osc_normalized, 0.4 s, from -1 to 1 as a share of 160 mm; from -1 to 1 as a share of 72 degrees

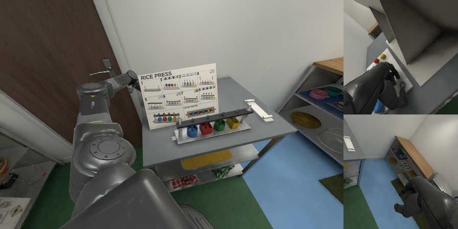R 474 -369 324, 1 0 -100, 100 0 1, 12, tips 14 28 125, 15 66 126, 6 43 74, -10 41 66, -22 39 60. L 376 671 13, 0 0 -100, -78 62 0, 18, tips 17 -24 106, 17 -70 107, 6 -44 74, -10 -41 66, -21 -39 59. Base. Head 50 41. Camera 96 66 519, 42 58 -70, 76 -64 -8

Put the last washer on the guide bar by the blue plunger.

[-0.001, -0.003, -0.001, 0.000, 0.000, 0.000, 0.76, 0.000, 0.000, 0.000, 0.000, 0.000, 0.000, 0.000, 0.000, 0.000, 0.000, 0.000, 0.000, 0.000, 0.000, 0.000, 0.003, -0.002, -0.060, -0.002, 0.000, 0.000, 0.62, 0.000, -0.001, 0.006, 0.000, 0.001, 0.006, 0.000, 0.000, 0.000, 0.000, 0.000, 0.000, 0.000, 0.000, 0.000, 0.000, 0.000, 0.000, 0.000, 0.000]
